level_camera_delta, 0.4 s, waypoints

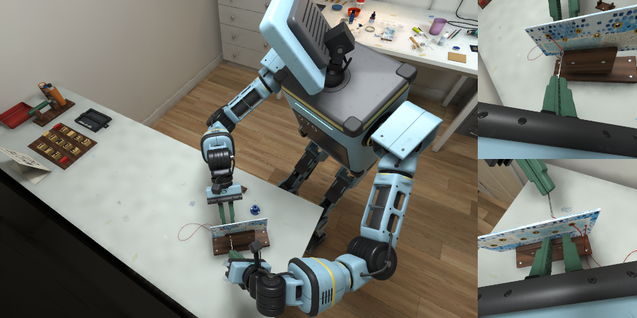R -70 807 379, 10 71 -70, -99 0 -15, 17. L -51 807 271, -46 61 64, 86 50 13, 1. Base. Camera 1741, -3 78 62, 100 4 0

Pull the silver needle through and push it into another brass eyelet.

R500500499499499500500 L498500506501500500499 B500500500
